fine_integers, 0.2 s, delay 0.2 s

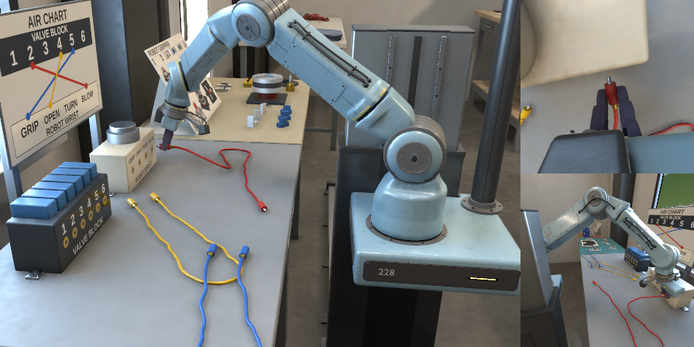R -193 -596 66, 0 -31 -95, -100 0 0, 13. Camera 1095 -186 524, -92 -11 -38, -12 99 0
-19283,-59631,6573,20538,-20466,3259,1313

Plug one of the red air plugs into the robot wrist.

-19175,-61388,5770,20487,-20499,3211,0
